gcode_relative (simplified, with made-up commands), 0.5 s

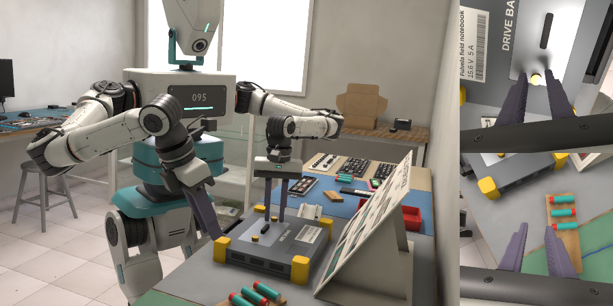R 541 -216 150, 5 42 -91, 99 -12 0, 28. L 390 107 58, 1 0 -100, -67 -74 -1, 28. Base. Camera 1172 -663 492, -77 59 -23, 60 80 5

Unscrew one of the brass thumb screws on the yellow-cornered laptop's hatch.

T2 G91 G1 X0.0 Y-0.1 Z-0.3 A0.1 B0.4 C-59.3 S28.3
